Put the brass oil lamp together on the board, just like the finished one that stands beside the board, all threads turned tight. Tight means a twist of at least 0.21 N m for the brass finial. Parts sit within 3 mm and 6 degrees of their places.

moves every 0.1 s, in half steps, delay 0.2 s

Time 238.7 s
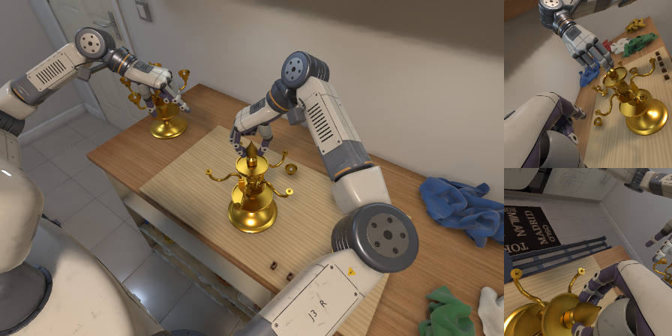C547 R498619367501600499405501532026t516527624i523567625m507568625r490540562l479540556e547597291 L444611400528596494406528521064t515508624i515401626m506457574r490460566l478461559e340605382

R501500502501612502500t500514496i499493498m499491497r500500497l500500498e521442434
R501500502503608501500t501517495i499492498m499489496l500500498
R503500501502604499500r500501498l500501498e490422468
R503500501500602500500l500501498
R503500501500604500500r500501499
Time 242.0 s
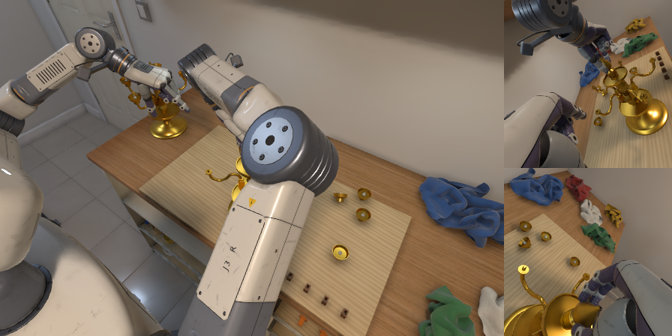C547 R498619368501600500585499448029t516524624i524567625m506568625r490543556l478542551e511563307 L444612400528596494406528521064t515508624i515401626m506457574r490460566l478461559e340605382

R498500501499414503500e524456451
R499500498501392502500m500501500r500499501l500499501
R499500498501386502500i500501501m500501500r500497503l501498503
R500500500501386502500r500498506l500498505
R503502501500384500500i500501500
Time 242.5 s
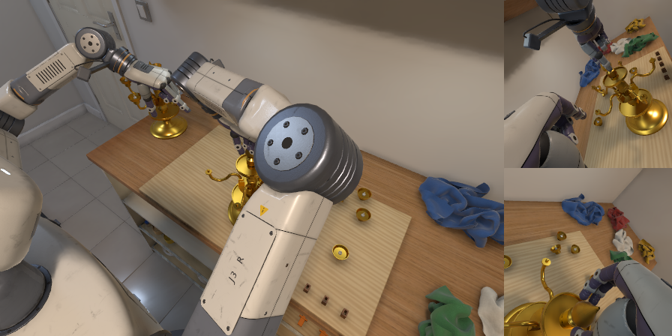C547 R498619367500600500600500505034t515522624i524571625m506572625r490542557l478541552e520557296 L444611400528596494407528521064t515508624i515401626m506457574r490460566l478461559e340605382

R500502500500386500500r500500503l500500502e586532430
R500500500501384502500i500501500r500500502l501500502
R499498498501384502500r500500502e581558437
R502500499501386502500r500500502l500500502
R501500502501392502500r500500502l500500502
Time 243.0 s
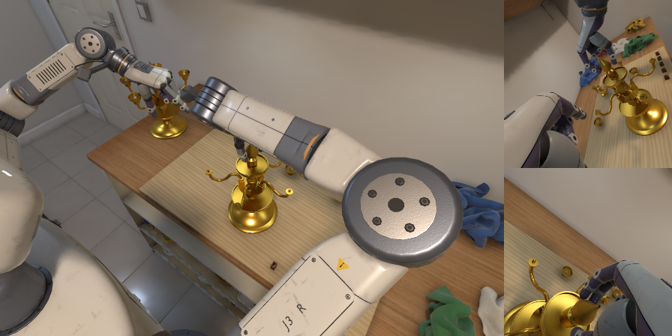C547 R498619367501600499538500592036t515522624i524572625m506572625r490540563l479539557e541566279 L444611400528596494406528521064t515508624i515401626m506457574r490460566l478461559e340605382

R502502503499396503500r500500502
R499500503499398503500e533592508
R499500503499396503500e522618536
R503502501499394503500
R503504501499388503500
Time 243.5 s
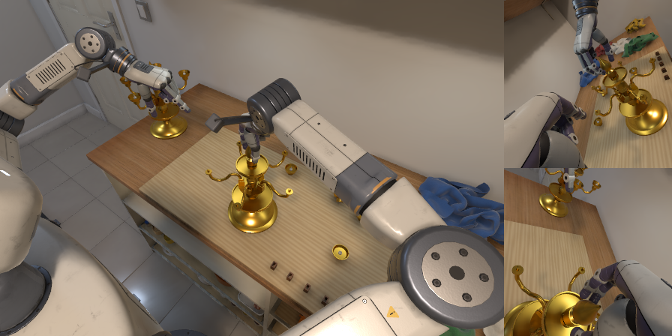C547 R498618367501600500449501586036t515522624i524572625m506572625r490540566l478539559e552588279 L444611400528596494406528521064t515508624i515401626m506457574r490460566l478461559e340605382

R500500500500384500500
R498500501500382500500e448516585
R498500501498408501500
R498500501498452501500
hold
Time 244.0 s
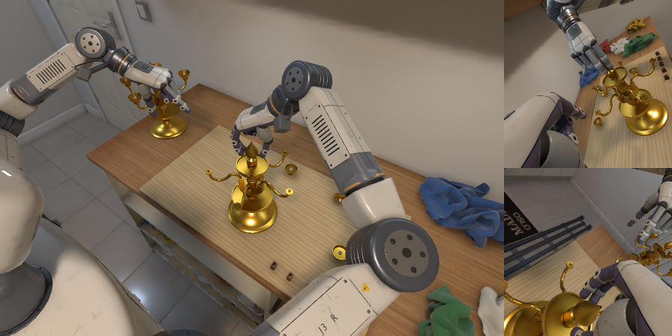C547 R498619367500600500401500515036t515522624i524572625m506572625r490540566l478539559e543598296 L444611400527596494406528521064t515508624i515401626m506457574r490460566l478461559e340605382

hold
R501500497500500500500
R498500501t500505500i500495500m500495500
hold
Rt500504500i500495500m500495500
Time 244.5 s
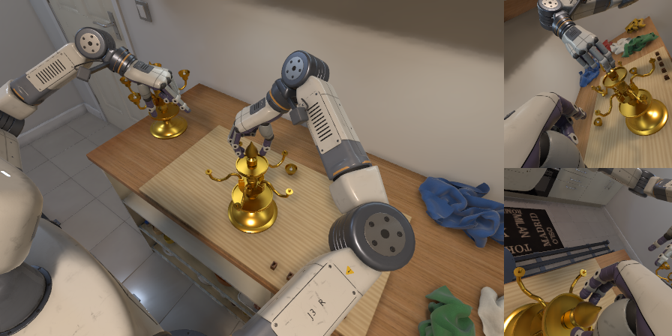C547 R498619367500600500400500502035t515522624i524572625m506572625r490540566l478539559e542598297 L444611400528596494406528521064t515508624i515401626m506457574r490460566l478461559e340605382

Ri500499500m500499500
Rt501510498i499496499m500496498r500500498l501500499
Rt502518495i499493498m500492497r500500497l501500497
R500500500500508500500t502519494i499492497m500491496r500500497e507492489
R500500500500546500500t501520494i499491497m500490496r500500497l501500497
R500500500499586498500i499491498r500500497
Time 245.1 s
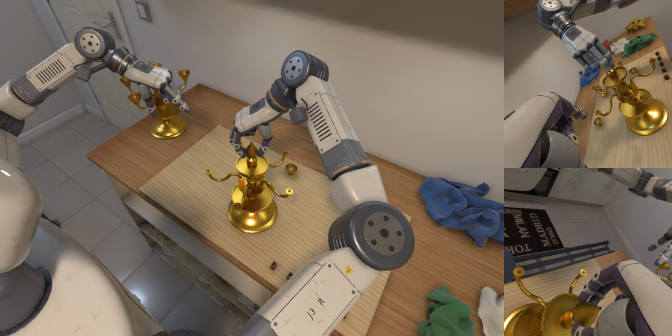C547 R498619367500600500400500503026t515526624i524566625m506568625r490540563l479539557e542598297 L444611400528596494406528521064t515508624i515401626m506457574r490460566l478461559e340605382

R500498500502610499500r500500497l500500498e548478420
R500498500502614499500m499490497r500500497l500500498
R500498500501610502500e521442434
R503500501501606502500t502519495r500501498l500501498
R503500501502602499500e492426467
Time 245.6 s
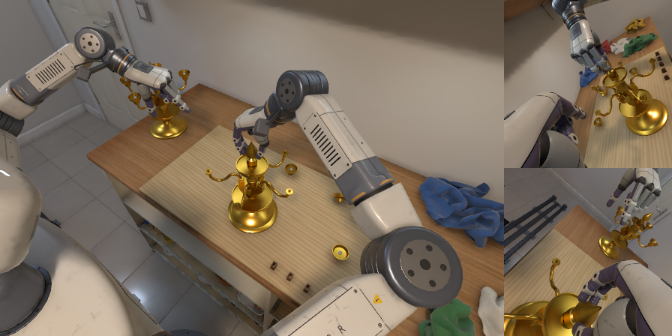C547 R498619367501600499432501573025t515527624i524566625m506568625r490540559l479539554e552590280 L444611400528596494406528521064t515508624i515401626m506457574r490460566l478461559e340605382

R503500501500600500500
R502500499500604500500r500501499l500501499
R503500501500610500500e452430529
R503500501499614498500
R502500499499616498500r499501499l500501499
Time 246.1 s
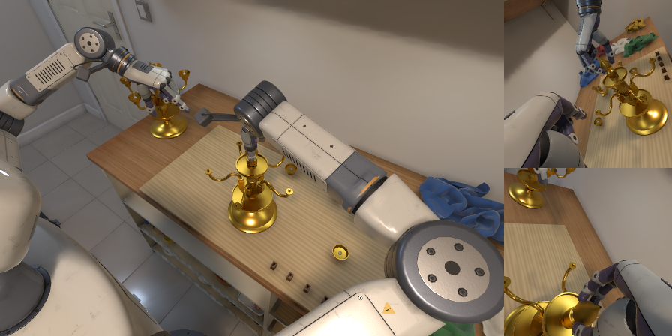C547 R498619367500600500515500599025t516528624i525567625m506568625r490541557l478541552e545573279 L444611400528596494406528521064t515508624i515401626m506457574r490460566l478461559e340605382

R502500499500616500500e417444564
R503500498500616500500e408450564
R503500498499616498500
R502500496499614498500e419490567
R502500496499614498500t499518495r500501500e416490558
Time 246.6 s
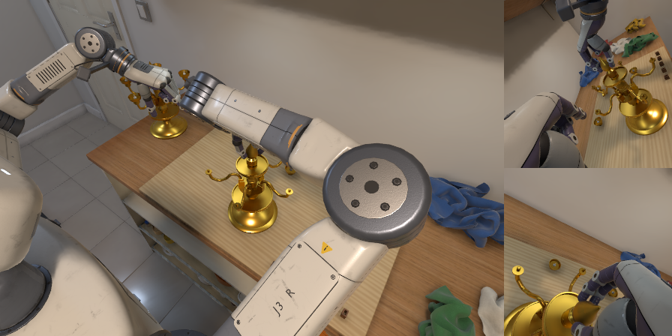C547 R498619368500600500592500538025t517527624i525566625m506567625r490542556l478542551e525560295 L444612400528596494406528521064t515508624i515401626m506457574r490460566l478461559e340605382

R502500496500616500500e435516560
R501500497500594500500
R501500497498552501500t499518495i498492498m500492497
Ri498493498
Rt500517495
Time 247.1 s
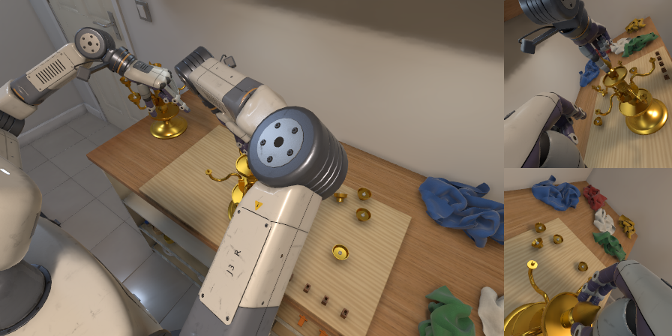C547 R498619368501600500586499449025t515526624i524566625m506567625r490543556l478542551e511563307 L444612400528596494406528521064t515508624i515401626m506457574r490460566l478461559e340605382

Rm500493497
R501500497500500500500
hold
hold
hold
